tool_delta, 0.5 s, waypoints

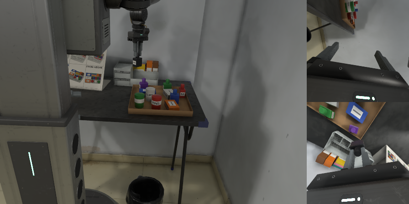R -73 261 1231, 0 100 -1, -69 0 -73, 20. L -264 368 748, 94 9 33, 19 -94 -29, 110. Base. Camera 1193, 2 41 91, 100 -6 0

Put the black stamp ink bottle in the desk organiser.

R418433500501500422497 L500500500 B500500500
